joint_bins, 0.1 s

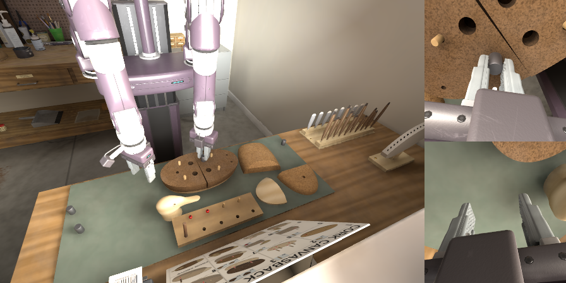R joints -11 37 35 97 1 11 -121, 398 -122 122, 0 0 -100, 75 66 0, 60. L joints -15 52 16 116 3 -4 -33, 354 110 93, 0 0 -100, -71 -70 0, 19. Torso joints 858. Base. Camera 874 -76 644, -70 30 -65, 36 93 4

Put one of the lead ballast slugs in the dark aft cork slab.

128 128 128 128 128 128 128 163 128 131 129 125 128 127 128 1 128 128 128 128
